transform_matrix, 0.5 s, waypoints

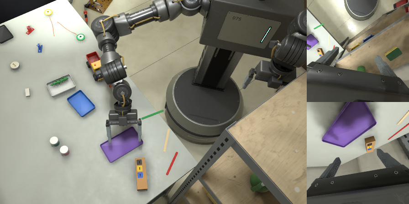R 641 -400 830, 66 22 -72, -27 96 5, 110. L 455 43 1120, 0 0 -100, 0 100 0, 110. Camera 1017 -275 1931, -46 -4 -89, -21 98 7
right matrix: -0.704 -0.265 0.659 0.641 -0.161 0.963 0.216 -0.400 -0.692 0.046 -0.721 0.830; gripper: 0.110
left matrix: -1.000 0.000 0.000 0.455 0.000 1.000 0.001 0.043 0.000 0.001 -1.000 1.120; gripper: 0.110

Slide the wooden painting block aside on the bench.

right matrix: -0.679 -0.300 0.670 0.659 -0.210 0.954 0.213 -0.376 -0.704 0.004 -0.711 0.839
left matrix: -1.000 0.000 -0.001 0.455 0.000 1.000 0.000 0.043 0.001 0.000 -1.000 1.120
